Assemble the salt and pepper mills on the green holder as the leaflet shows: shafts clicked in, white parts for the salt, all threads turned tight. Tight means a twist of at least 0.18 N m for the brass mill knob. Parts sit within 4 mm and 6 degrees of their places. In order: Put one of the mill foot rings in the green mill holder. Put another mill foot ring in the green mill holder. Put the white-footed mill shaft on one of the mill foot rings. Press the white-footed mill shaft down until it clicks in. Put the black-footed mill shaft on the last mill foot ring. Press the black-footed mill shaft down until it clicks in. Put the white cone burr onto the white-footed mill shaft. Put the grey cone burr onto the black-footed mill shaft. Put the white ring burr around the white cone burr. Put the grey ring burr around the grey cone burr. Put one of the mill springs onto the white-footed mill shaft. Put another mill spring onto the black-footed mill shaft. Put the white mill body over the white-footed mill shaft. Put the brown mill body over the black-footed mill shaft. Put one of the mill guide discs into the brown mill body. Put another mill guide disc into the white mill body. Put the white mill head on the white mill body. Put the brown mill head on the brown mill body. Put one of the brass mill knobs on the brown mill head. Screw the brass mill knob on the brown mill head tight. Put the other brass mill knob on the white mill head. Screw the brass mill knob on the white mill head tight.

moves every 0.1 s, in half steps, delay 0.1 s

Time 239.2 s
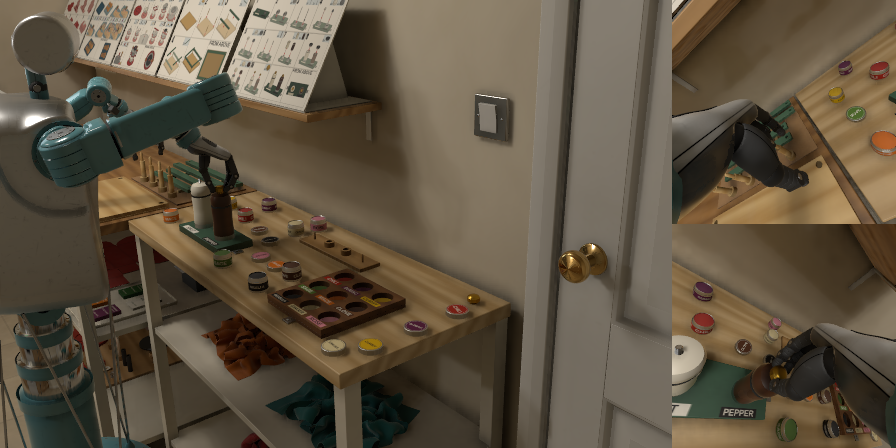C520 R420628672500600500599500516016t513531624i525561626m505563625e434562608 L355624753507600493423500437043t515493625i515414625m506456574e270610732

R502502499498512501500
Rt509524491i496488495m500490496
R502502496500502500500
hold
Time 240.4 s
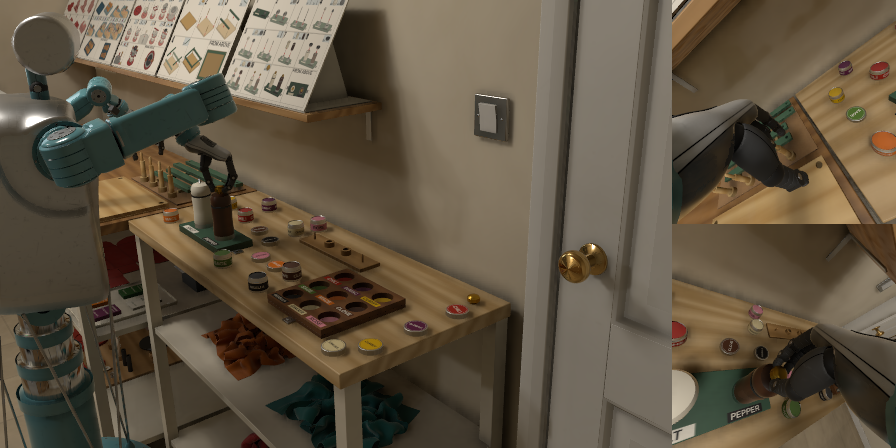C520 R420628672500600501599500484016t514531624i524561625m506563625e430563614 L355623753507600493423500437043t515493625i515414625m506456574e270610732

R500500497498506501500t510524491i497487495
hold
hold
hold
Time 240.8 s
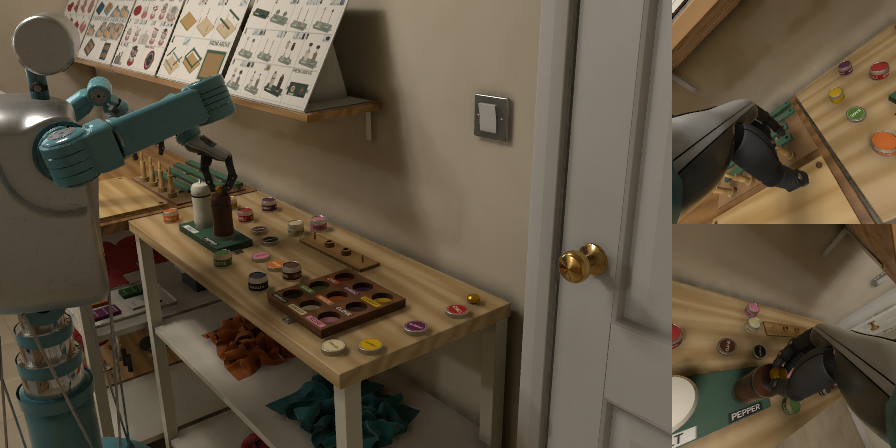C520 R420628672500600500598500481016t514531624i524561625m506563625e430564615 L356623753507600493423500437043t515493625i515414625m506456574e270610732

Rt505512497i498493498m500495498
R502500496t499500500i500499500m500499500
Rt500499500i500501500m500501500
R500500497500500500500t500499500i500502500m500502500
Rt501499500i500502500m500503500
Rt500498500i500502500m500503500
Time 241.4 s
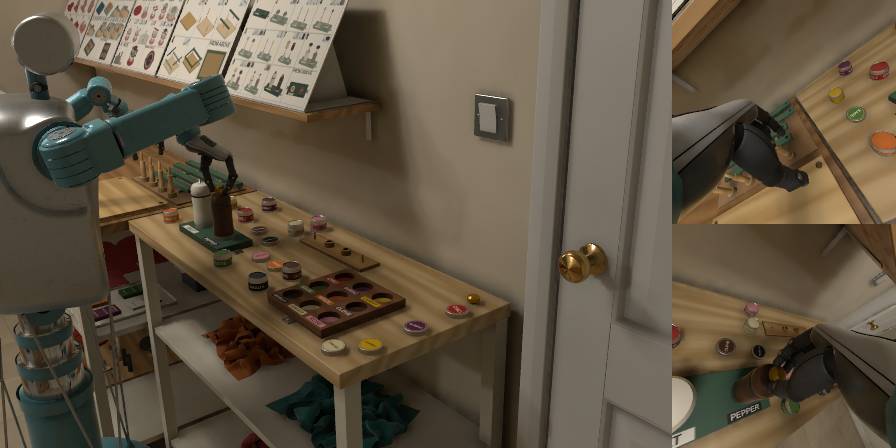C520 R420628672500600500598500480021t514528625i525563626m506564625e430564615 L355623753507600493423500437043t515493625i515414625m506456574e270610732

Rt501492499i500509499m500508500
R500496500t501492499i499510499
R500480500t501495500i499507500e496478495
R502464496e491458494
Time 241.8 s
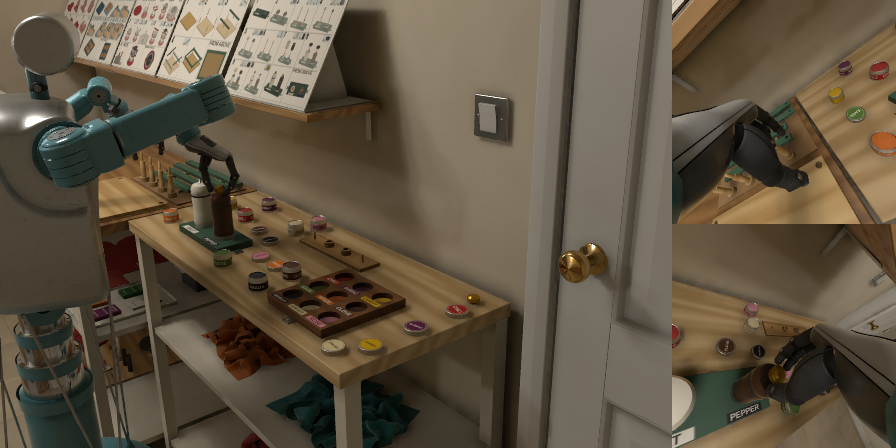C520 R420627672500600500598500481034t515522624i524571625m506571625e430564615 L356623753507600493423500437043t515493625i515414625m506456574e270610732

R506462481e499456478
R511472462t500501500
R524482439500502500500
R537490419500504500500e530474427
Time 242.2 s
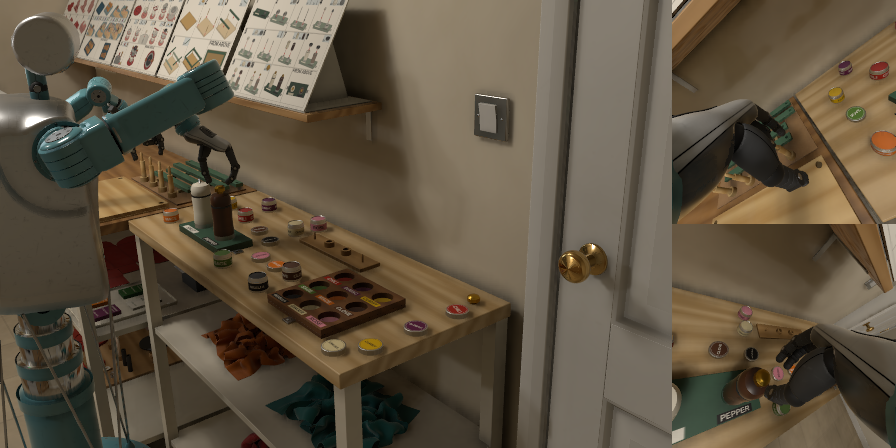C520 R421621668500600500598500481038t515520625i524573625m506573625e430556611 L355624753507600493423500437043t515493625i515414625m506456574e270610732

R546498408500504500500e528468414
R553504405500506500500e529480405
R557512407498508501500e530500404
R560516407498508501500e526510402
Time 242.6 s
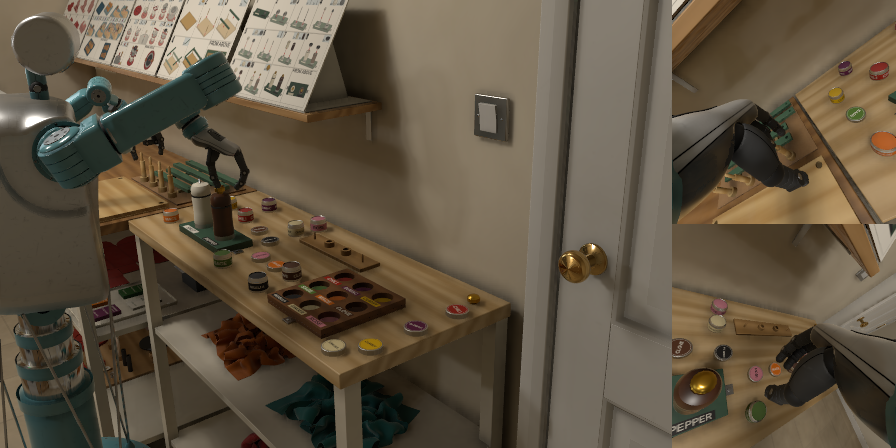C520 R431620650500600501597500478037t515521624i524573625m506573625e437551593 L355623753507599493423500437043t515493625i515414625m506456574e270610732

R561516409498508501500e521514399
R562516410499508498500e514516399
R562520410499510498500e508522398
R564522412500510500500e501528402
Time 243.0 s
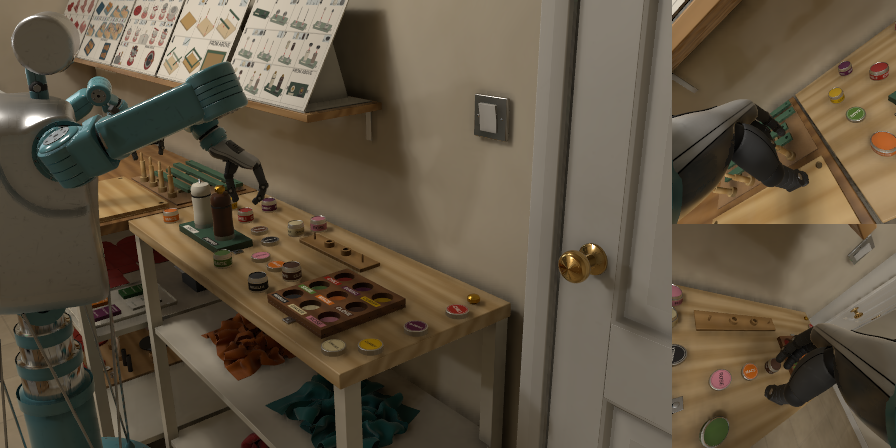C520 R444623631500600500596500472037t515521624i524573625m506573625e442554572 L355623753507599493423500437043t515493625i515414625m506456574e270610732

R565520413500510500500e495534401
R564520412499510498500
R565520413499510498500
R566520412500510500500
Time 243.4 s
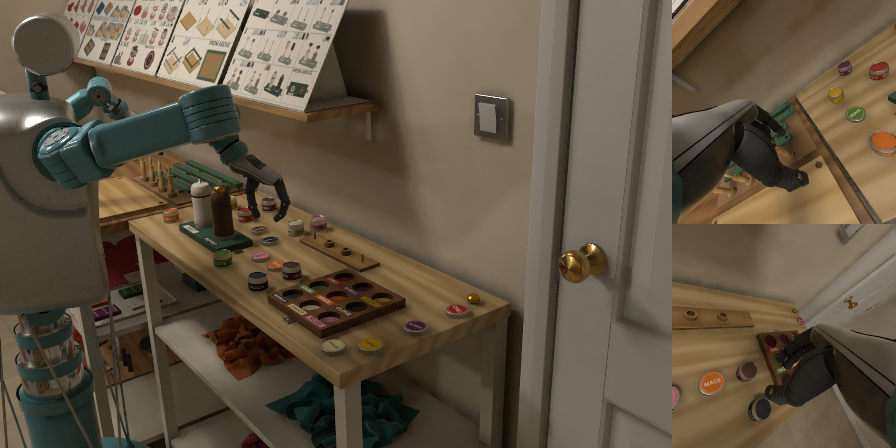C520 R457628612500600500594501465037t515521624i524573625m506573625e441561550 L355624753507599493423500437043t515493625i515414625m506456574e270611732

R566522412500510500500
R565522413499510498500
R565520413499510498500
R565520413500510500500
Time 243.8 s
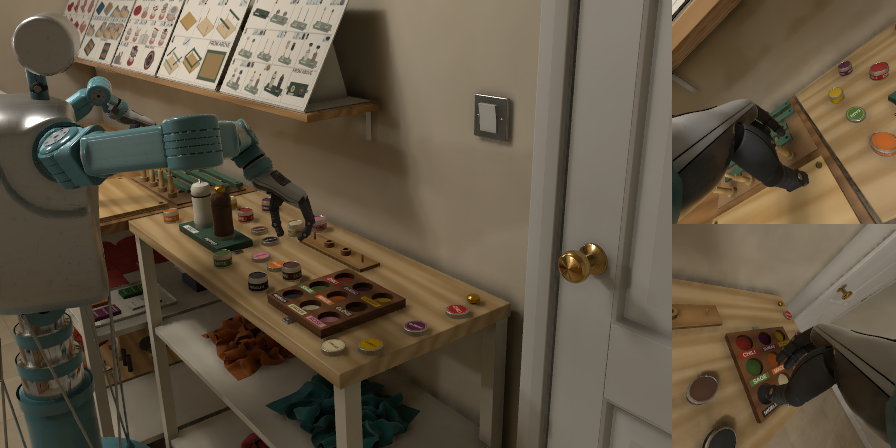C520 R472632594500600501591501459037t515521624i524573625m506573625e435569533 L355623753507600493423500437043t515493625i515414625m506456574e270611732

R565520411500510500500
R565518411499510498500
R564518412499510498500
R564518412499510498500
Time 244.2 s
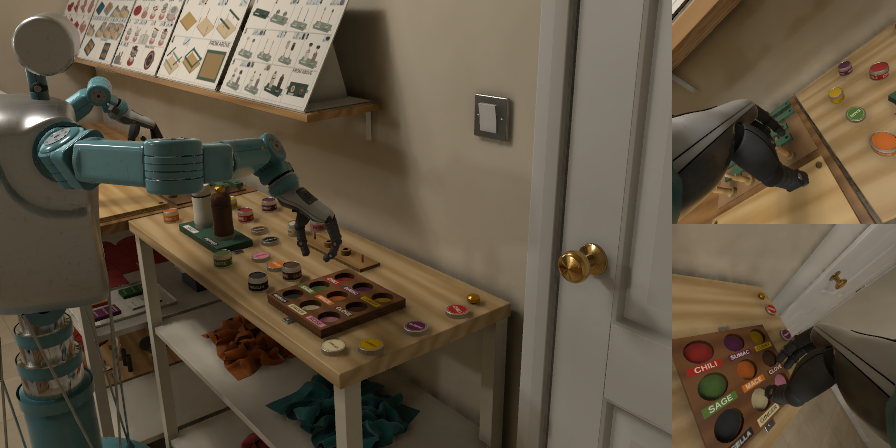C520 R486636575499600500588501452037t515521624i524573625m506573625e429575523 L355623753507600493423500437043t515493625i515414625m506456574e270611732

R562518410499508498500
R561516409500508500500
R561516409502508499500
R560516410500508497500
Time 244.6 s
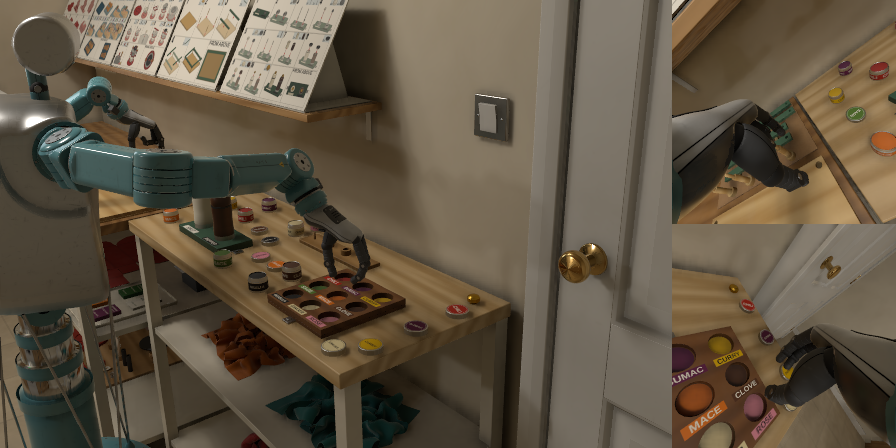C520 R499640556499600500585501447037t515521624i524573625m506573625e426578519 L355623753507600493423500437043t515493625i515414625m506456574e270611732

R560514410499508498500
R560514410499506498500
R559514413
R554512419
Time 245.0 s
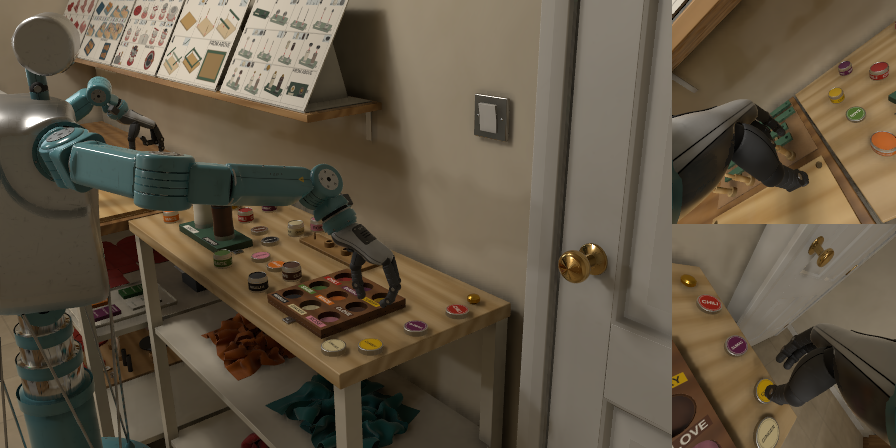C520 R512643536499600500581501442037t515521624i524573625m506573625e427579520 L355623753507600493423500437043t515493625i515414625m506456574e270610732

R545510433
R533508450
R518504474
R507500492
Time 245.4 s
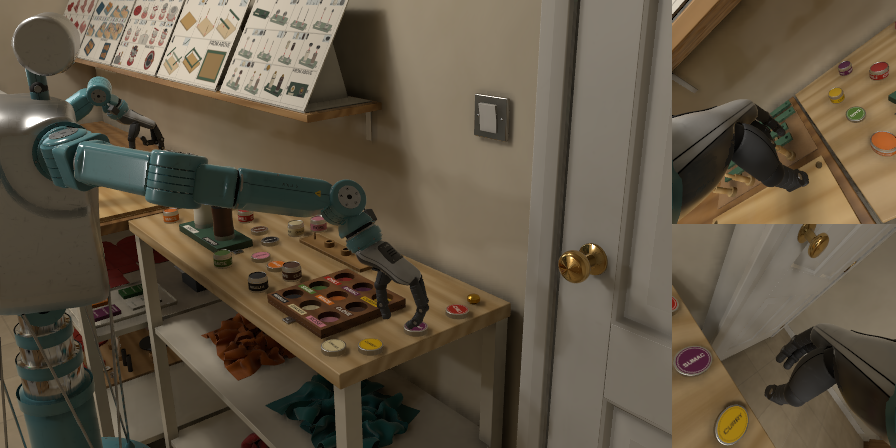C520 R521646522500600500581501442037t515521624i524573625m506573625e431580524 L355623753507600493423500437043t515493625i515414625m506456574e270610732

hold
hold
hold
B500497504
B501490517
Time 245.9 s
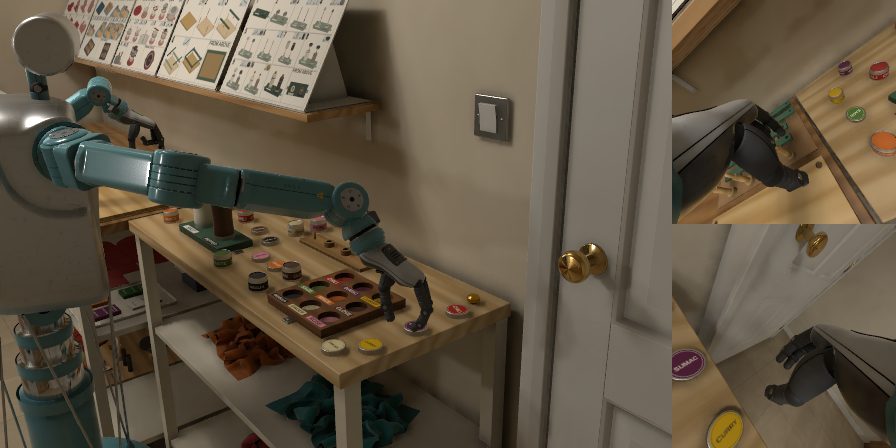C520 R522646521500600500581500442037t515521624i524573625m506573625e431580525 L355623753507600493423500437043t515493625i515414625m506456574e270610732

R502502499 B503480535
B504471550
B505466559
B505464562
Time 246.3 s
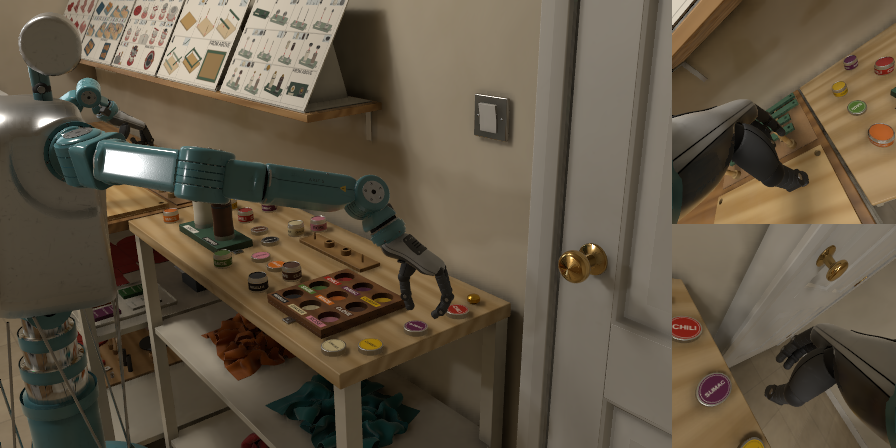C520 R535646535500600500587500450037t515521624i524573625m506573625e444581530 L347623750507599493429500430043t515493625i515414625m506456574e264611720

B505465559
B504471550
B503479536
B502489519
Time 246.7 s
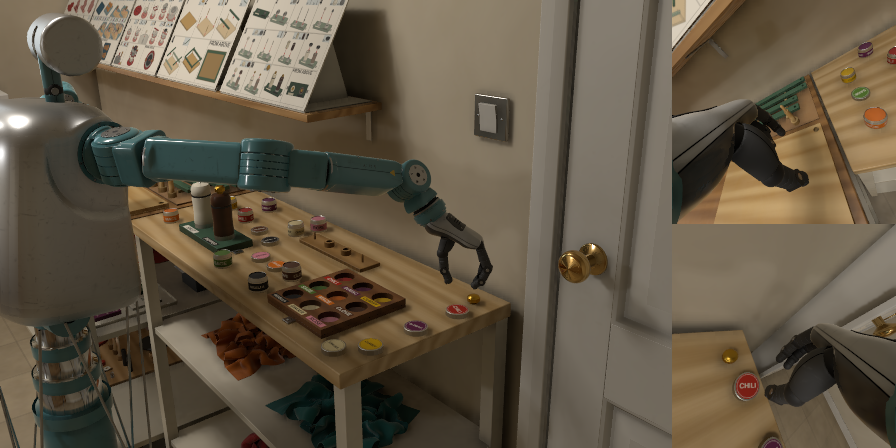C520 R556646562500600500594500466037t515521624i524573625m506573625e467581542 L333623741508600495443501418043t515493625i515414625m506456574e256611697

hold
hold
hold
hold
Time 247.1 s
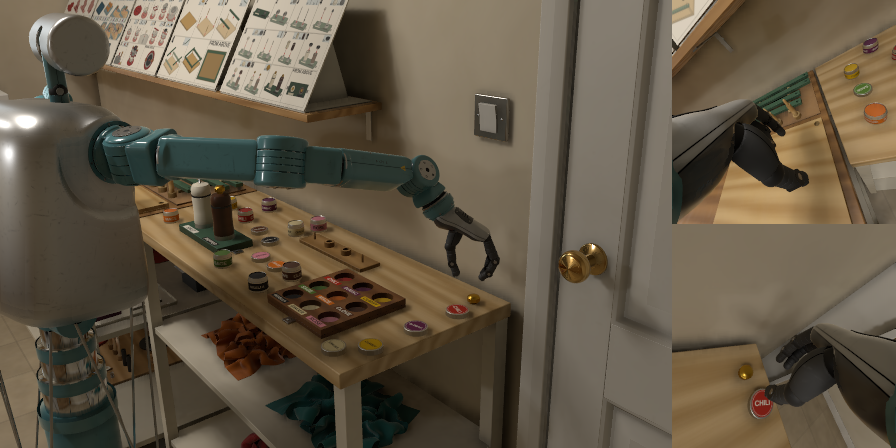C520 R559646568500600500595500469037t515521624i524573625m506573625e471581545 L330623739509600495445500416043t515493625i515414625m506456574e255611693

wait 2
Rt500499500m501501500
R502498509t500496500i500504500m501504500
R504498519499500498500
R511512527499500496500i500503500
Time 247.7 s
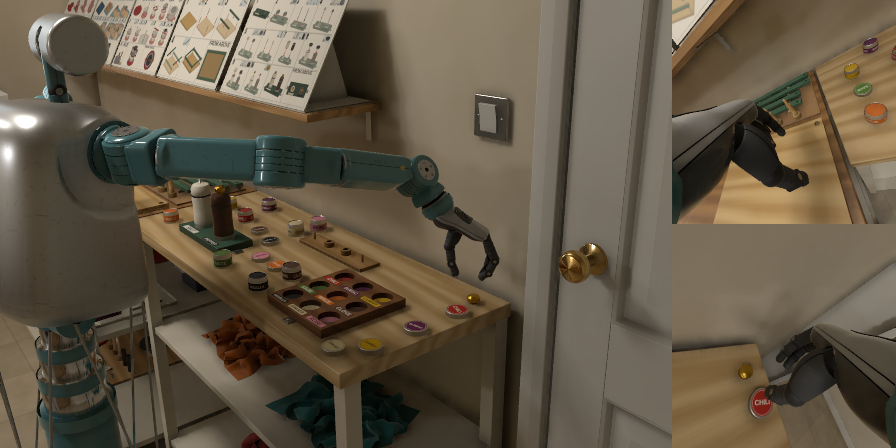C520 R559646569500600500595500469039t515520624i524574625m507574625e471580545 L330623739508600495445500416043t515493625i515414625m506456574e255610693

R518528527498500494500
R518538521500500500500
R516536515501500504500
R509522508
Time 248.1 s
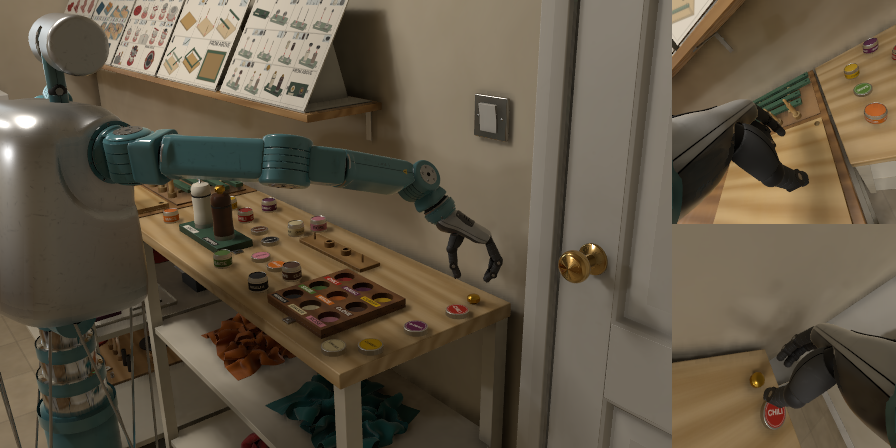C520 R562650574502600499595498469045t515517624i524577625m507577625e473583553 L330623739508600495445500416043t515493625i515414625m506456574e255610693

R502508503501500502500
hold
hold
hold
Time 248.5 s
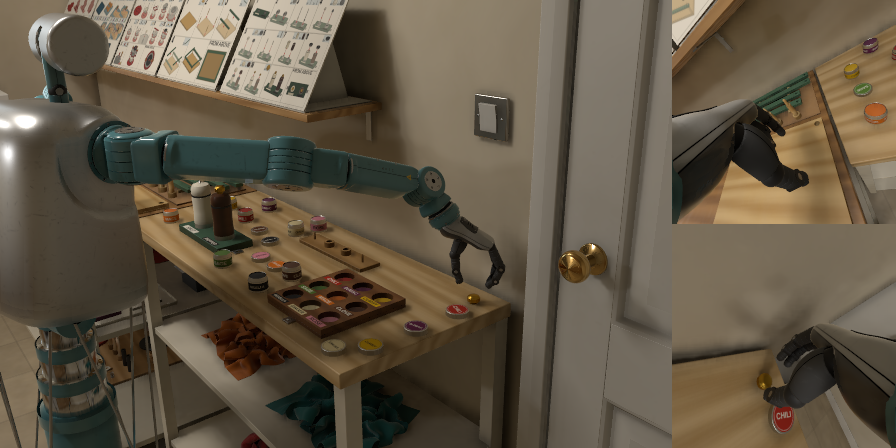C520 R563653575500600500595500469045t515517624i524577625m507577625e474585557 L330623739508600495445500416043t515493625i515414625m506456574e255610693

R502522499t500505500i500495500m500495500
R502542499
R500548500i500495500
R500536500t501506499
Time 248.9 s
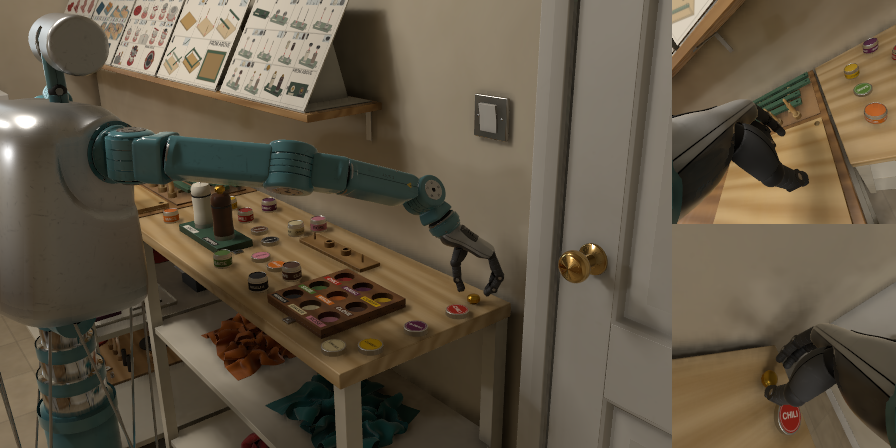C520 R563659575500600500595500469037t515521624i524573625m507573625e474587559 L330623739508600495445500416043t515493625i515414625m506456574e255610693

R499520498t500501500i500499500
Rt500507498i500496499m499497499
Rt500498500i500501500m500499500
Ri500501500
Rm500501501
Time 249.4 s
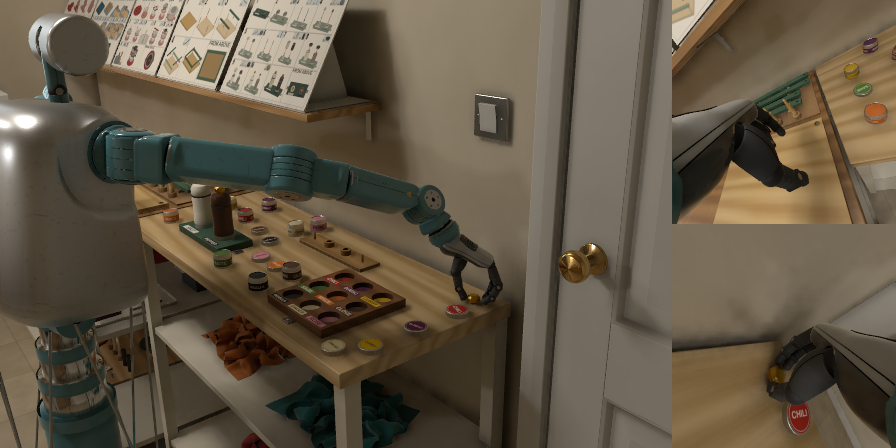C520 R563662575500600500595500469029t515526623i524569625m506570624e474590561 L330623739508600495445500416043t515493625i515414625m506456574e255610693

Rt500503500i500496500m500496500
R500502500t500504500
Ri500496500m500495500
Rt500503500i500496500m500496500
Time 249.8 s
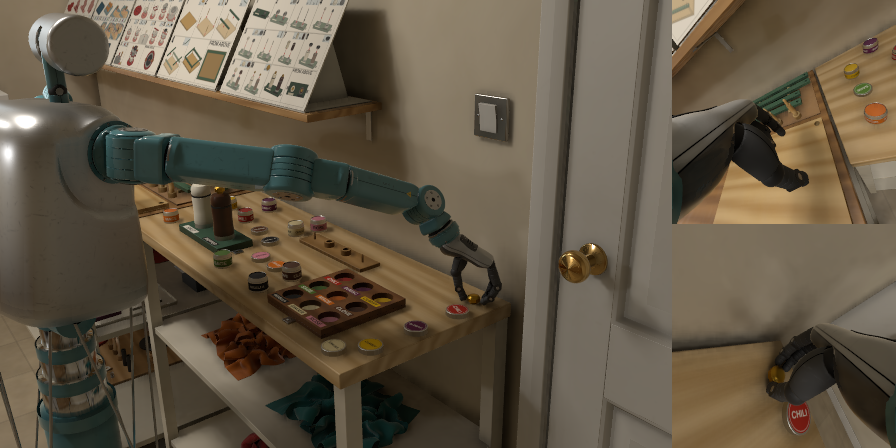C520 R563663575500600500595500469026t515526624i524568625m507567625e474590561 L330623739508600495445500416043t515493625i515414625m506456574e255610693

Ri500496500m500496500
Rt500503500i500496500m500495500
Rt500503500i500496500m500496500
Rt499500500i500499500m499500500
Rt500504499i500499499m500499499
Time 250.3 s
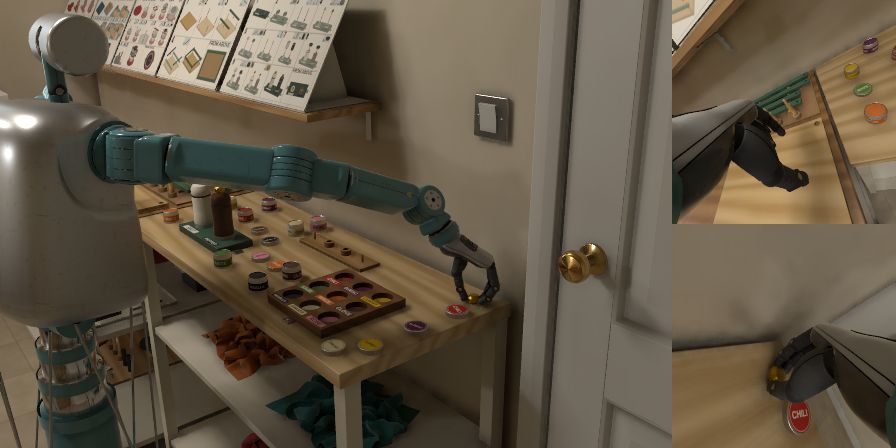C520 R563663575500600500595500469020t515527624i524563625m507562625e474590561 L330623739508600495445500416043t515493625i515414625m506456574e255610693

Rt501509498i499497499m500498499
R498492501t501510498m500496499
R497476502500498500500t501510498i499495499m500495498
R488456507500492500500i499494499m500494498
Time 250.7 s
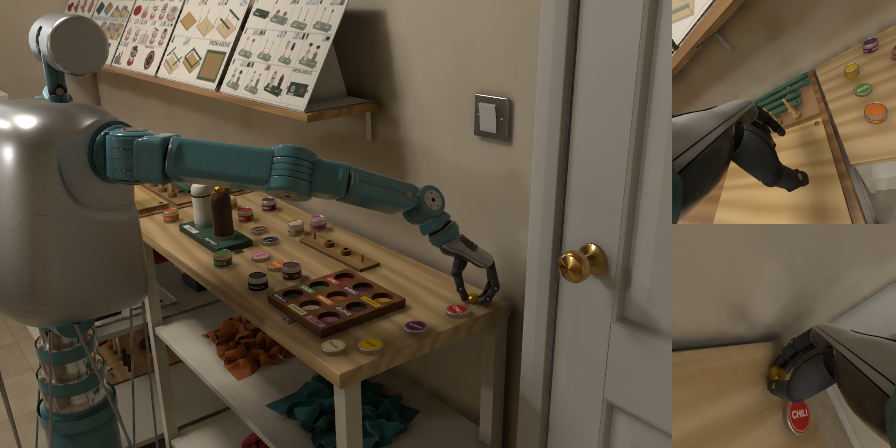C520 R563662575500600500595500469019t515529624i524563625m506563625e474590560 L330623739508600495445500416043t515493625i515414625m506456574e255610693

R468440514500484500500
R447434525500478500500
R428436537500474500500
R415442544500470500500
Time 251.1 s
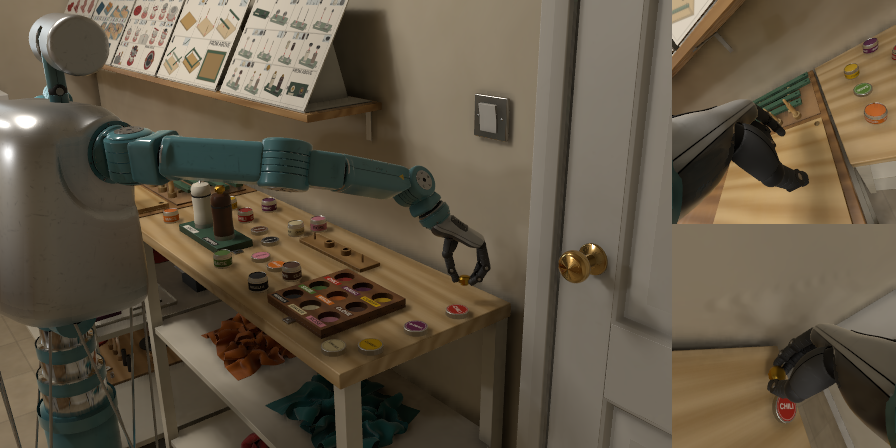C520 R557651578500600500598500479018t515529624i524563626m507562625e472582548 L330623739508600495445500416043t515493625i515414625m506456574e255610693

R411448548501466502500
R407452550500464503500
R407458553500464503500
R405462554501462502500
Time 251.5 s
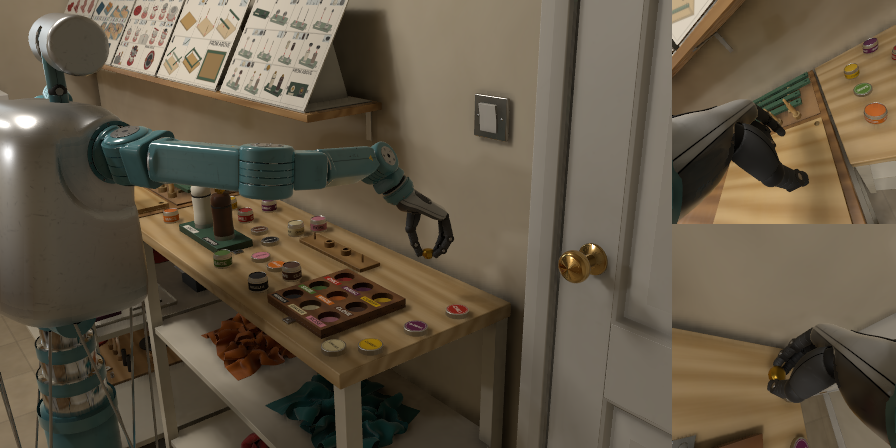C520 R539640588501600500600499502018t515529624i524563626m507562625e465581533 L330623739508600495445500416043t515493625i515414625m506456574e255610693

R405466554501460502500
R408468554500460503500
R411472555500460503500
R413474554500460503500
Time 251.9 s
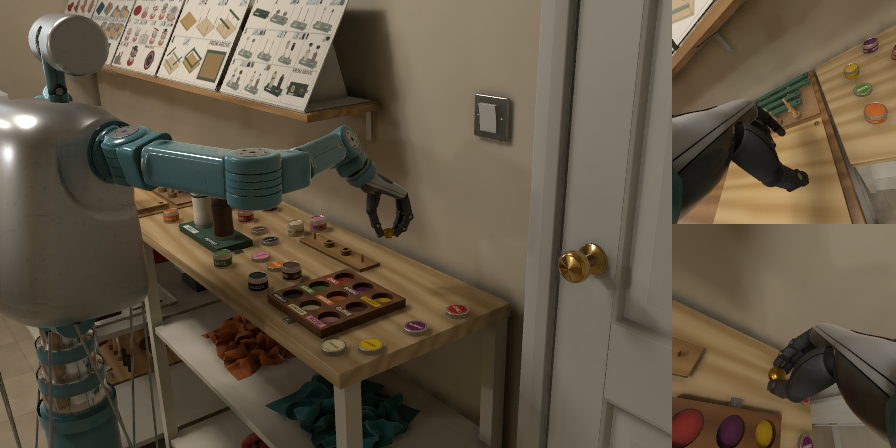C520 R519632599501600500596499530018t515529624i524563626m507562625e461582526 L330623739508600495445500416043t515493625i515414625m506456574e255610693

R414478552500460503500
R417480556501460502500
R418480557501460502500
R418480554500460503500
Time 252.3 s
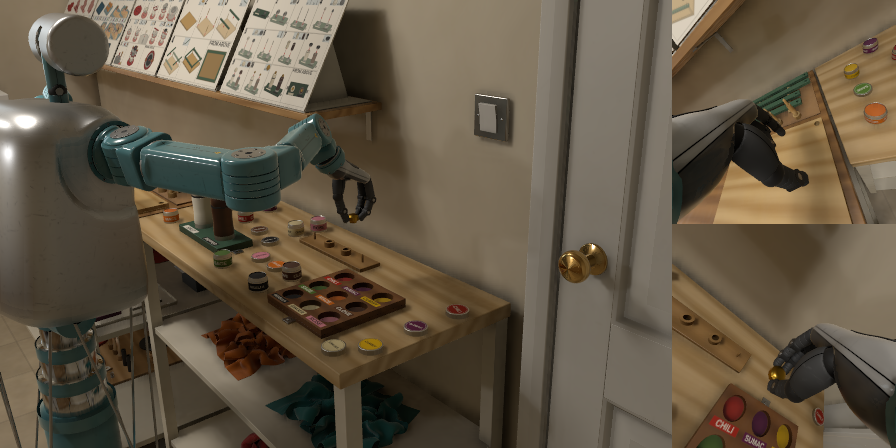C520 R501627610501600500583499556018t515529624i524563626m507562625e461582525 L330623739508600495445500416043t515493625i515414625m506456574e255610693

R420482553498460501500
R423484554500460500500
R424484555501462502500
R423484558501462502500e521478537 Le500500500
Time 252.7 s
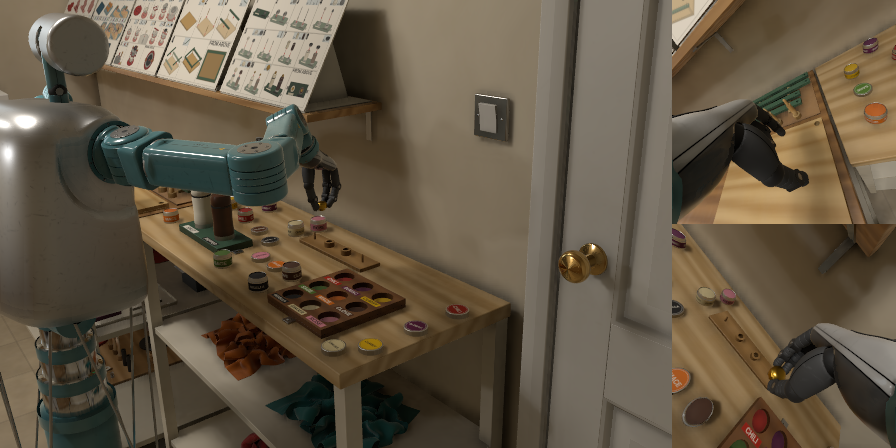C520 R484623621501600499563500577018t515529624i524563626m507562625e463580529 L330623739508600495445500416043t515493625i515414625m506456574e255610693

R423486558500460500500e523472543
R425484560500460500500e522470549
R422490559500462503500e522472556
R424488562501462502500
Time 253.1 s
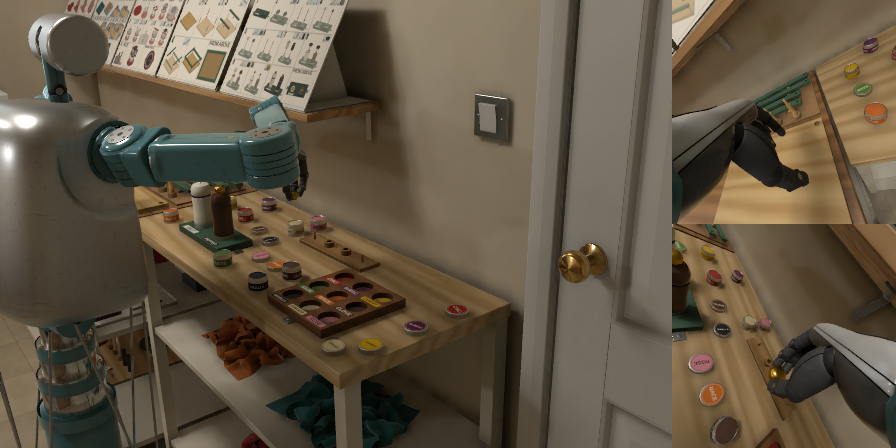C520 R468620633501600500539500592018t515529624i524563626m507562625e468575539 L330623739508600495445500416043t515493625i515414625m506456574e255610693

R424490562501460502500
R424490565500460500500
R423490568500462500500
R422492569501462502500e508468590
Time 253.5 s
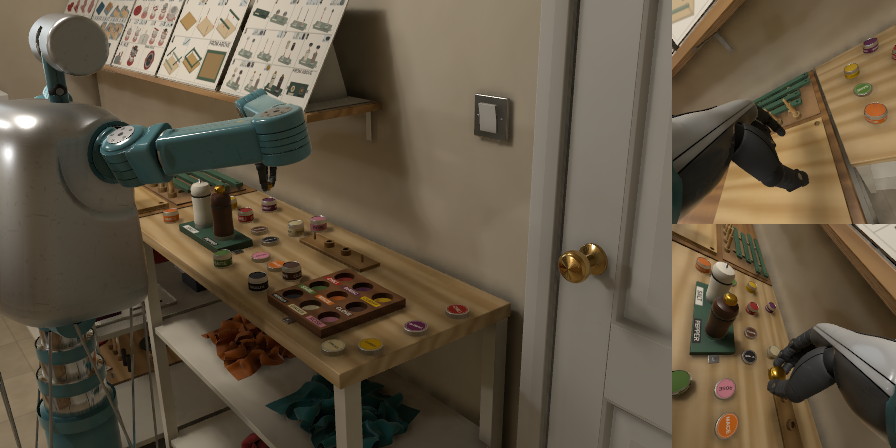C520 R451618646501600500511500599018t515529624i524563626m507562625e472569554 L330623739508600495445500416043t515493625i515414625m506456574e255610693

R421494572501460502500
R422494576501460502500
R422494579501462502500
R420496580500464500500
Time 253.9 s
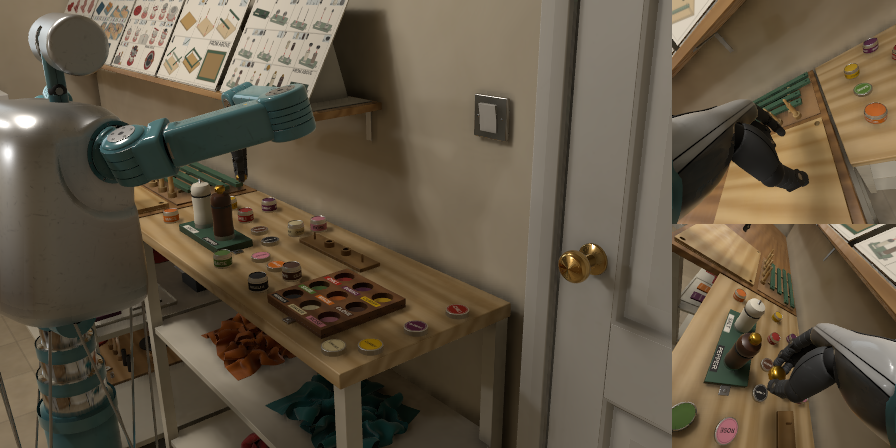C520 R434616662500600500482500598018t515529624i524563626m507562625e473563574 L330623739508600495445500416043t515493625i515414625m506456574e255610693

R422498582502464499500e475492607
R423502584503466500500e467498605
R427506585501468502500e460510606
R432510582501472502500e455516599
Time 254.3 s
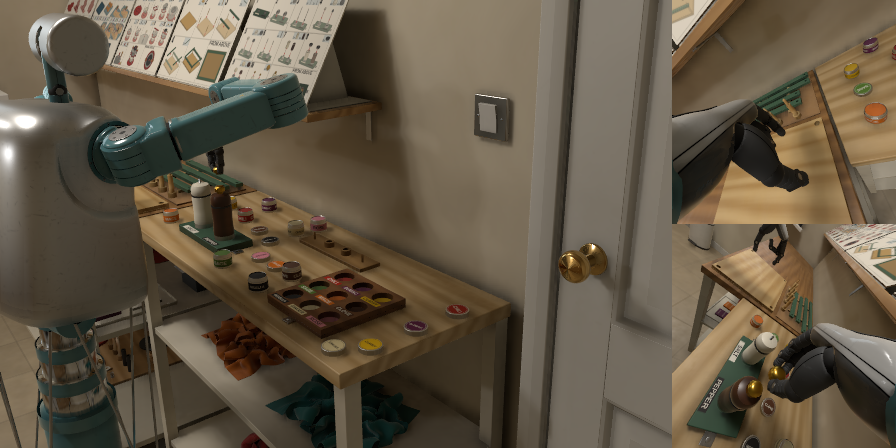C520 R418616679500600500457500590018t515529624i524563626m507562625e468562597 L330623739508600495445500416043t515493625i515414625m506456574e255611693

R441516575503476500500
R455524559502480499500
R472530539500486500500
R486526518501492502500
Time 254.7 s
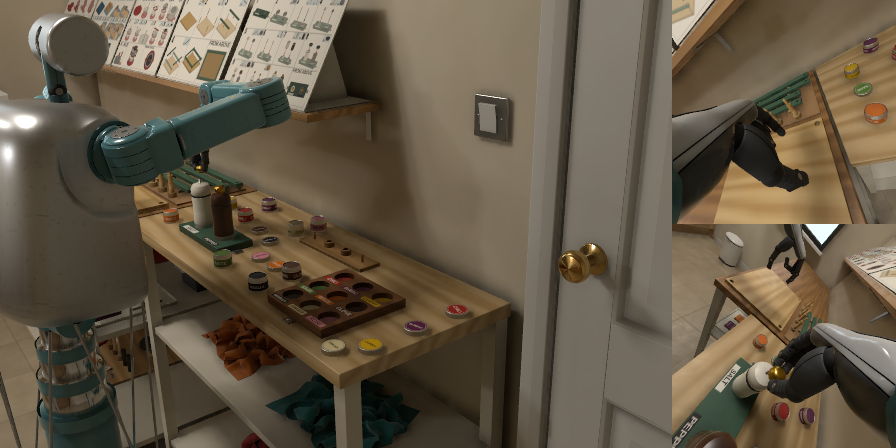C520 R405620695500600500441500581018t515529624i524563626m507562625e459567616 L330623739508600495445500416043t515493625i515414625m506456574e255610693

R496512505
R500502500
hold
hold
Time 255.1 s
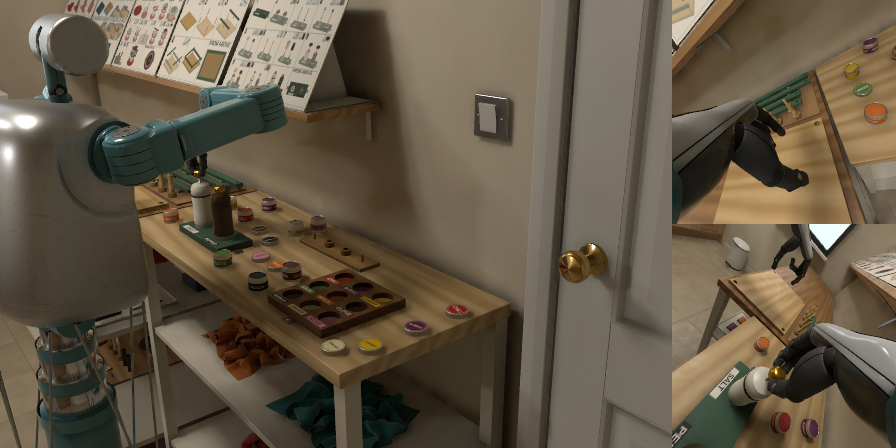C520 R403623697500600500438500579018t515529624i524563626m507562625e457570618 L330623739508600495445500416043t515493625i515414625m506456574e255610693

R499502498t501509498m500496499
R498504497t501508498m500497499
R498504497t501507498i500496498
R500504497
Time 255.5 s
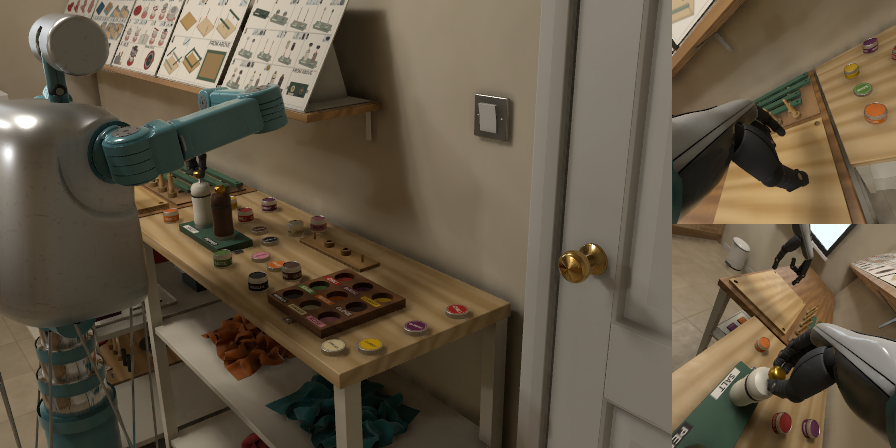C520 R403624697500600500438500579018t515529624i524563626m507562625e457570618 L330623739508600495445500416043t515493625i515414625m506456574e255610693

R502508499
R500510500t500507499i499496499
R500512500t500506499
R500516500499502498500
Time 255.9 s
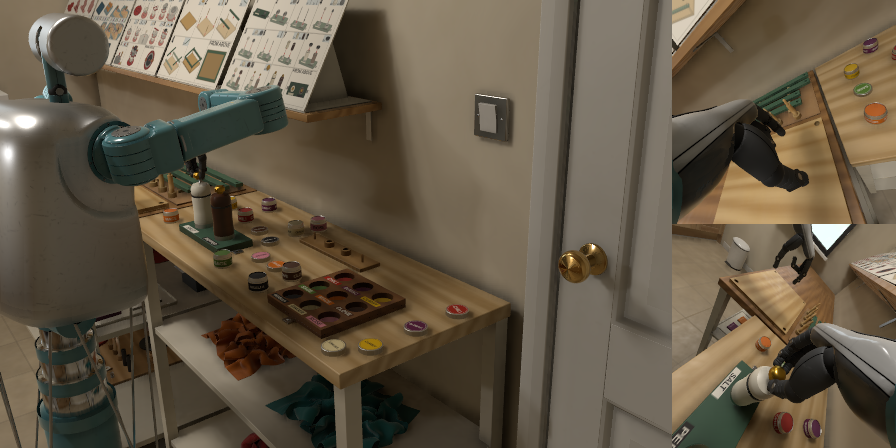C520 R403625697500600500438499579019t515528624i524562625m507562625e457571618 L330623739508600495445500416043t515493625i515414625m506456574e255610693

R500516500499516498500
R501510502500530500500i499497500m500499500
R500502500500538500500e495464496
R500500500500540500500t501507498
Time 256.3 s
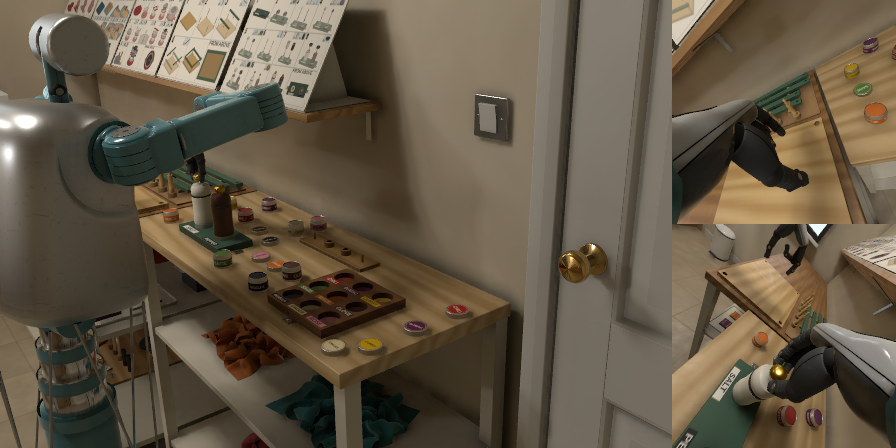C520 R403626697500600500450500587019t515528624i524563625m507561625e457569618 L330624739508600495445500416043t515493625i515414625m506456574e255611693

R500502500500540500500
R500502500500540500500
R500502500500540500500
R501500502500540500500
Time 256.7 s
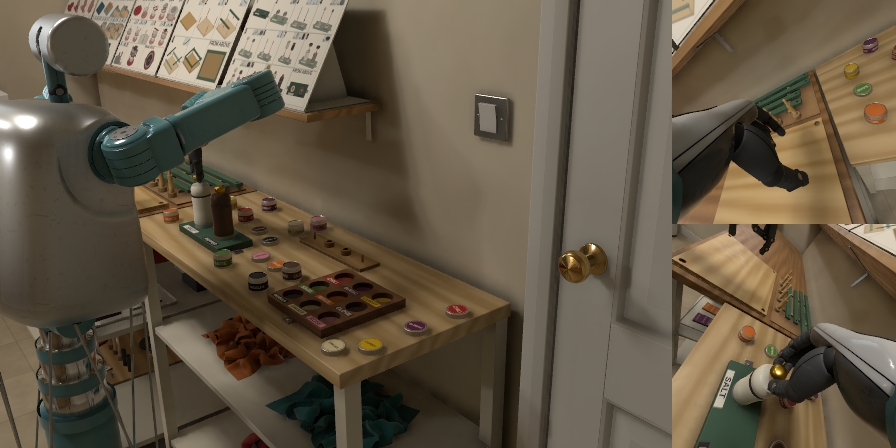C520 R402627696500600500477500597018t515529624i524563626m507562625e455563619 L330623739508600495445500416043t515493625i515414625m506456574e255611693

R501500502500540500500
R500500500500540500500
R500500500500540500500e479486516
R500502500500538500500
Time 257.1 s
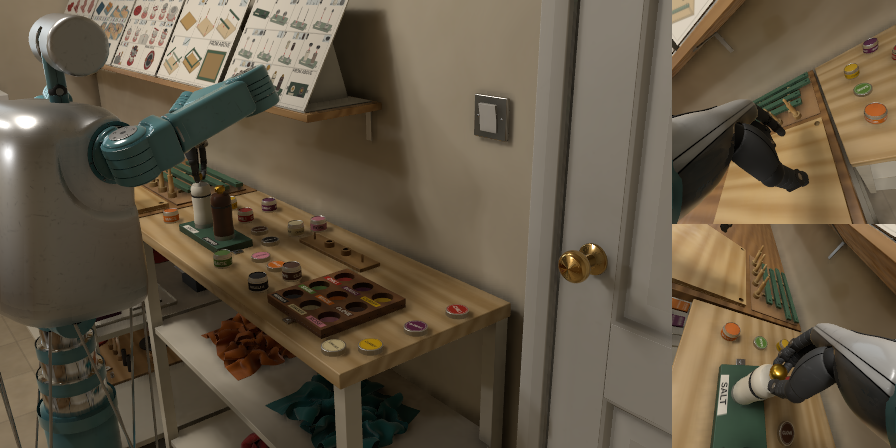C520 R402627697500600500506500600019t515529624i524563626m507562626e452561621 L330623739508600495445500416043t515493625i515414625m506456574e255611693

R500502500500524500500
hold
Rt501505499i499495498m499497499
hold
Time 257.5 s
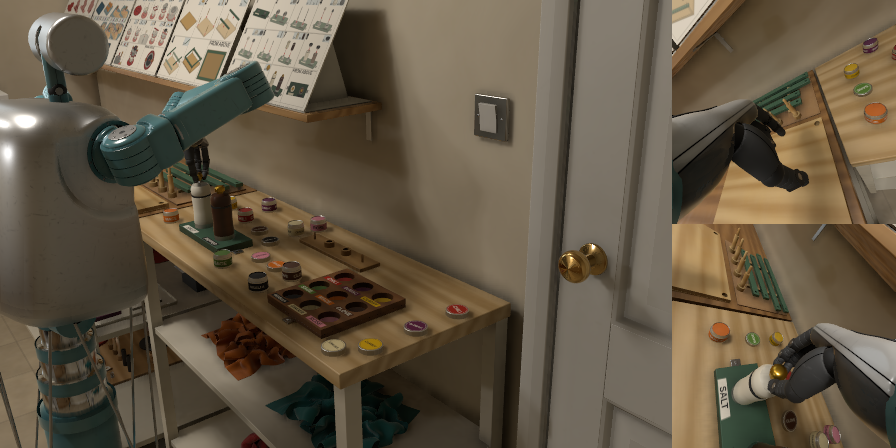C520 R403627697500600500521500598018t515529624i524563626m507562626e449559623 L330623739508600495445500416043t515493625i515414625m506456574e255610693

hold
R502500499t500503500i500498500m500499500
R502498499t500501500i500500501m501501500
Rt500499500i500501500m501502500
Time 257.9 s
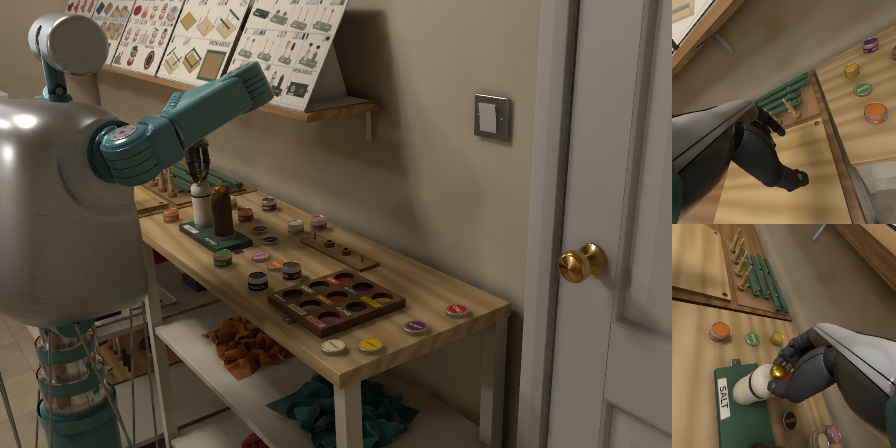C520 R403627697500600500520500598019t515529624i524564626m506562626e449559623 L330623739508600495445500416043t515493625i515414625m506456574e255610693

R500500500t500498500i500502500m500502500
R500502503t500498500i500502500m500502500
R498502504500496500500t500497500i500503500m500503500
R500502503500474500500t500492500i500509500m500510500
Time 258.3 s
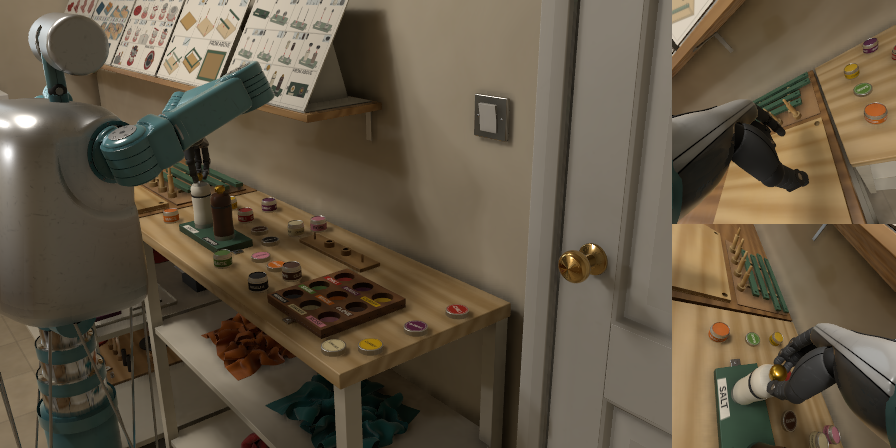C520 R403627697500600500520500598024t515527624i524566626m506565626e449559623 L330623739508600495445500416043t515493625i515414625m506456574e255610693

R500500500500450500500t500489500i500511499m500512499
R502500499500436500500t500492500e526512478
R500500500500434500500t500496500m500504500
R500500503500434500500i500501500
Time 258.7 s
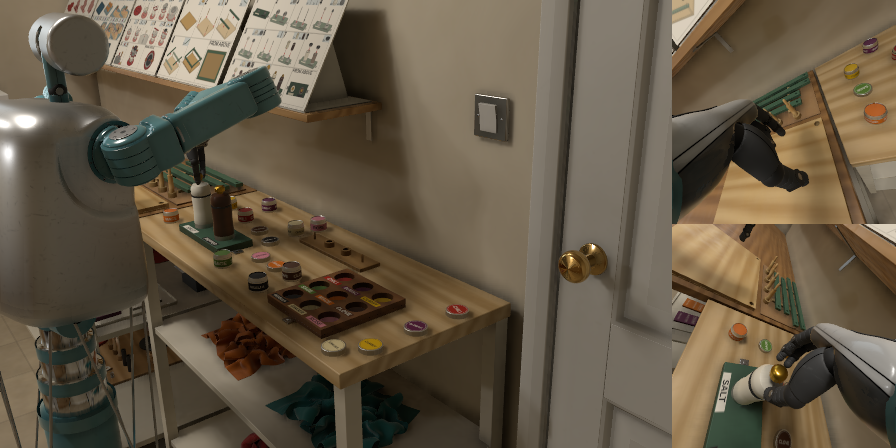C520 R402627697500600500484500599044t515517624i524577625m506576625e453561620 L330623739508600495445500416043t515493625i515414625m506456574e255610693

R501500502501438502500
R500498500501460502500
R500500500
hold
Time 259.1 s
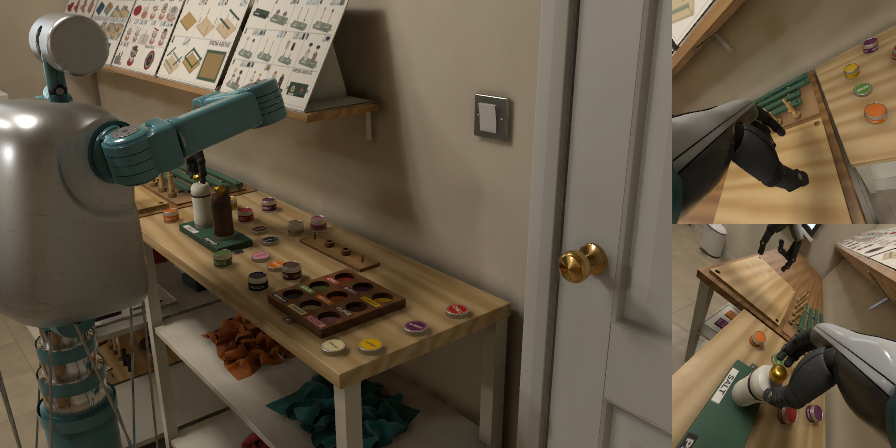C520 R402627697499600500451500587046t515516624i524577625m506577626e456567618 L330623739508600495445500416043t515493625i515414625m506456574e255610693

hold
hold
R504500492
R509498488
R525498493
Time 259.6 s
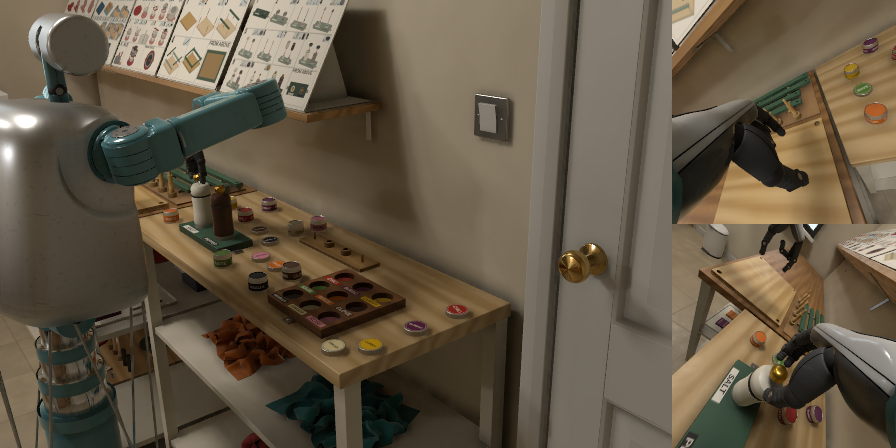C520 R403627697500600500451500587045t515516624i524577625m506577626e457567618 L330623739508600495445500416043t515493625i515414625m506456574e255610693

R539500498
R540502493
R532500479e518496474
R513500465
